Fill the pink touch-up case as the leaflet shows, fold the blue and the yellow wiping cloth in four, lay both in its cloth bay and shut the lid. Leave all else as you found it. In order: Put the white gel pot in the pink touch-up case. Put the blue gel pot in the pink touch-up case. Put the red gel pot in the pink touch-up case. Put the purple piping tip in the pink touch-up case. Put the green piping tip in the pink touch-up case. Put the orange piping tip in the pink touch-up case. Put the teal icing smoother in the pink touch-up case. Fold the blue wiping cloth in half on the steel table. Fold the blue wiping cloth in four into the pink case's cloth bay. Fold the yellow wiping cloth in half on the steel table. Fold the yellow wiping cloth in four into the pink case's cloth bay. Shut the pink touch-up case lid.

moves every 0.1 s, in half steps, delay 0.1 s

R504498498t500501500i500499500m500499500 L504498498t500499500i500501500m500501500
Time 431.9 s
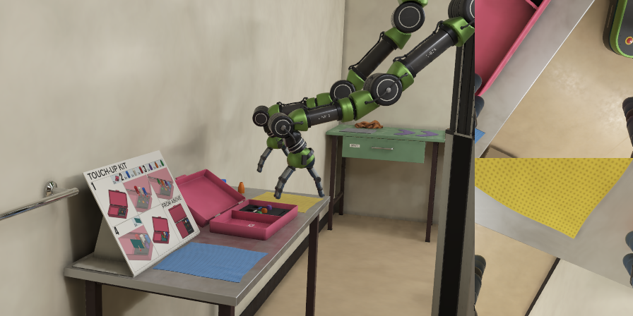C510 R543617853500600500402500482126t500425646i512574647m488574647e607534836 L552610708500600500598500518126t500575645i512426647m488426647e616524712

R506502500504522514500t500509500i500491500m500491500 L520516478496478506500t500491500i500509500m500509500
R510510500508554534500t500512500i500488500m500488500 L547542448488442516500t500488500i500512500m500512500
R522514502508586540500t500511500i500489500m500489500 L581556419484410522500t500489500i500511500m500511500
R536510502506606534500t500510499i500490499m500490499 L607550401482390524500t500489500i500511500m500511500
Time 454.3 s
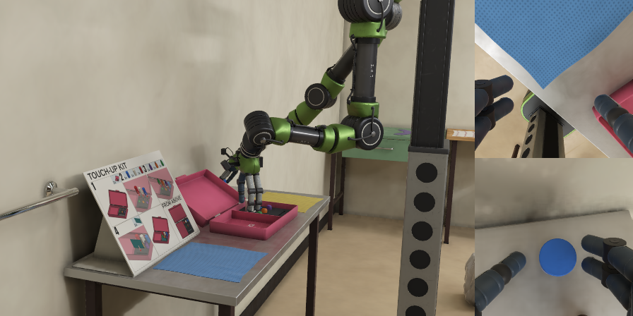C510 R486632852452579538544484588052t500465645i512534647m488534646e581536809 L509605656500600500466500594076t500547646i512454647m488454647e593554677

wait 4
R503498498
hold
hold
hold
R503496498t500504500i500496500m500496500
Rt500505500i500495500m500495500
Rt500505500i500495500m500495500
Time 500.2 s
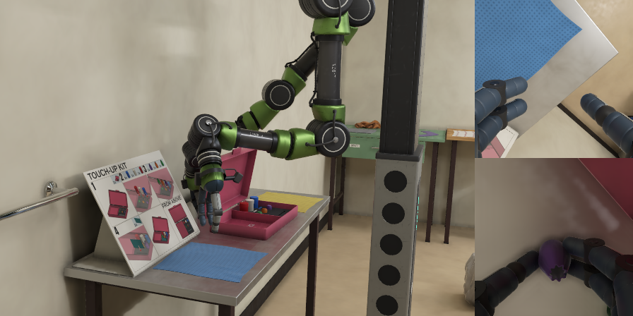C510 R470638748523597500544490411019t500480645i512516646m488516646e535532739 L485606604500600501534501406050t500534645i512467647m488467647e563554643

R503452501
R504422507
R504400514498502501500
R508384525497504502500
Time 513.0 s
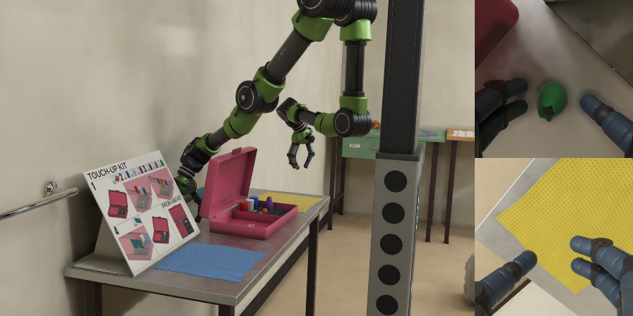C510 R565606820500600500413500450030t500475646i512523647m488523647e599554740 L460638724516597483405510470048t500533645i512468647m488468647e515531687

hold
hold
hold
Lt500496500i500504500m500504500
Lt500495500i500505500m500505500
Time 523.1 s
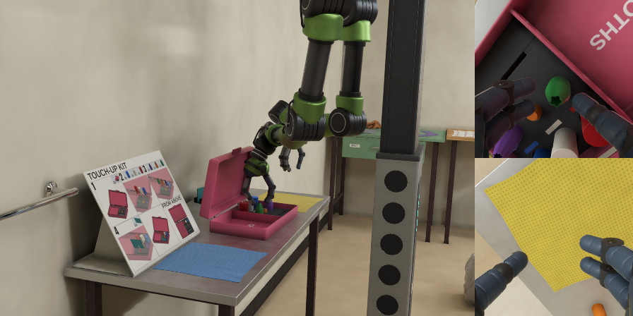C510 R554610827505600499431503427048t500467646i512532647m488532647e593554748 L522620744513599491403510479034t500526645i512475647m488475647e551550669

R405528548498430492500 L500350496508532521500
R404528547498430492500 L499346494509534523500
R404528549498430492500 L499344494510536524500
R404530549498428492500 L497344495510536524500
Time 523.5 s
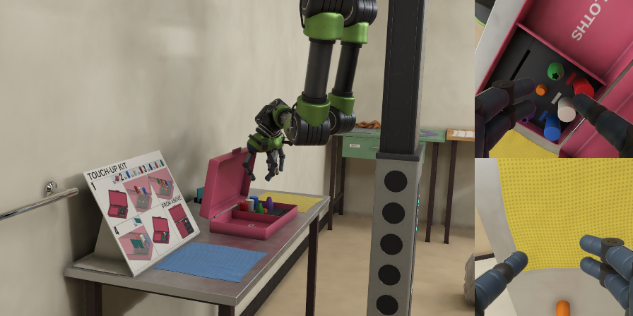C510 R539615834511599500463504407048t500467646i512532647m488532647e585553756 L521598744501600494400500495034t500526645i512475647m488475647e554552663

R404530549499428491500 L494344494510536524500
R404530549499428491500 L490348494508536525500
R404528547498430492500 L459370494509538527500
R405528548498430492500 L426404492510540529500
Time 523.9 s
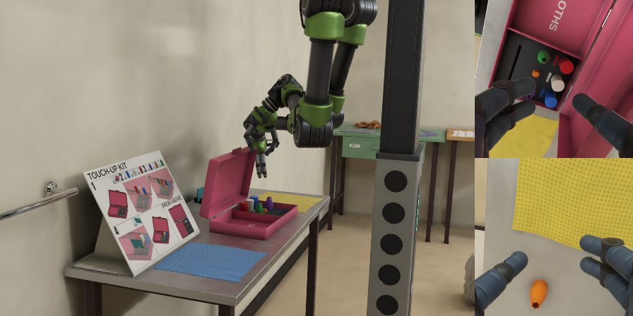C510 R524620842516599503500503400048t500467646i512532647m488532647e575550764 L520575744487599500402487514034t500526645i512475647m488475647e555552661

R404528547498430492500 L400464491510540529500
R407526547498432492500 L394518490512540528500
R430518534500448496500 L421538491509530523500
R458510520
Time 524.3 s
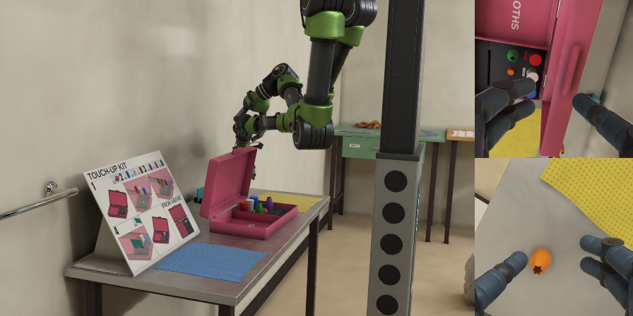C510 R509625850519598508536500407048t500467646i512532647m488532647e565544773 L505569743474596509410472533034t500526645i512475647m488475647e555553653

L484514496
hold
L501502497
R502498499500500500500
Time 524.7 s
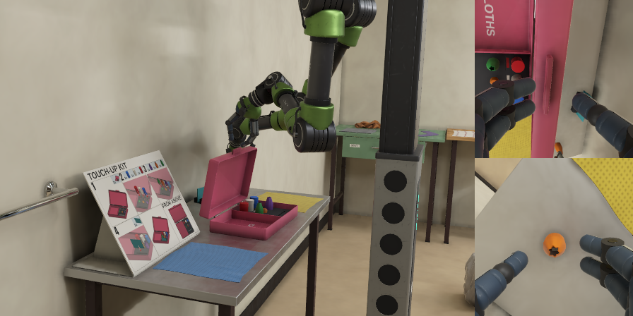C510 R506626851519598510545500411048t500467646i512532647m488532647e563543775 L501572743470595513413468537034t500526645i512475647m488475647e555554651

hold
hold
hold
hold
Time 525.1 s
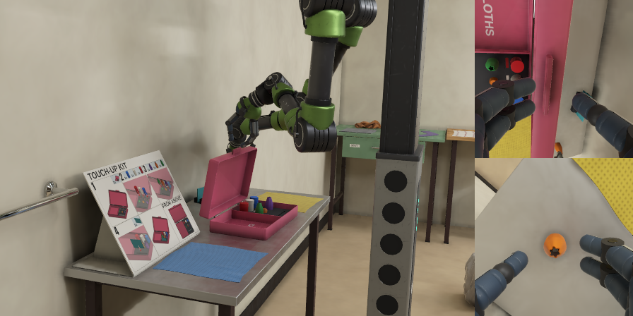C510 R505626852519598509545500411048t500467646i512532647m488532647e563543775 L501572743470595513413468537034t500526645i512475647m488475647e555554651

L502518496
L502538496
L502550496
L499546498
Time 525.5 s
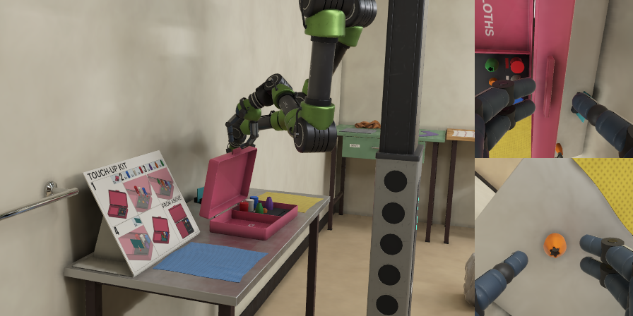C510 R506626852519598509545500411048t500467646i512532647m488532647e563543775 L501575743470595513413467537034t500526645i512475647m488475647e555554649

L486530504501500497500
L468516512500500496500
L442508524498500492500
L422508534496500489500
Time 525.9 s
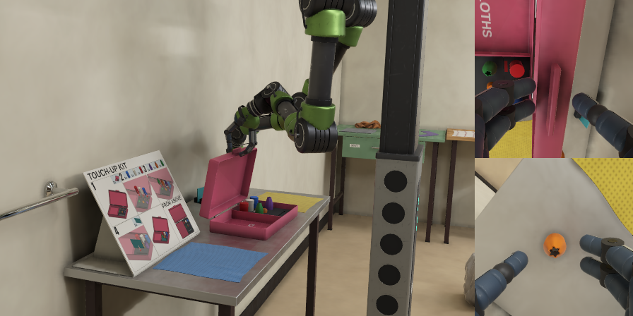C510 R506626852519598509545500411048t500467646i512532647m488532647e563543775 L497580744472595512412469537034t500526645i512475647m488475647e554554651

L408514540494500485500
L401522541493500483500
L400530540493500483500
L402538539494500485500
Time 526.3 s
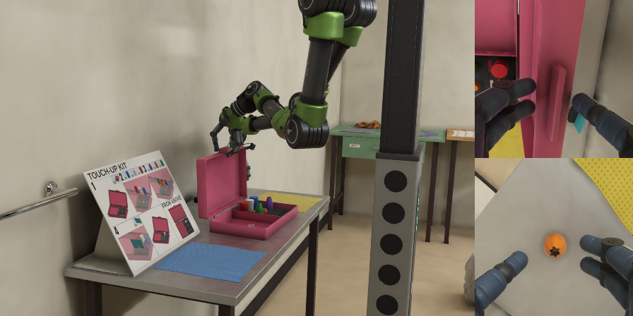C510 R505626852519598509545500411048t500467646i512532647m488532647e563543775 L485583750479597509410477538034t500526645i512475647m488475647e547551663

R502496496 L407546538495502487500
L408554537496500489500
L413562534497500490500
L418570534499500494500t500500501
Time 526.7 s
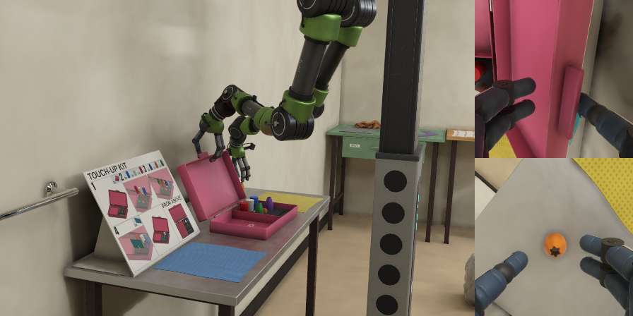C510 R505626852519598510545500411048t500467646i512532647m488532647e563543775 L470591756487599505409486539034t500526645i512475647m488475647e537546674

L429572530
L441572525
L453564518503500505500t500499500
L462558515505500509500
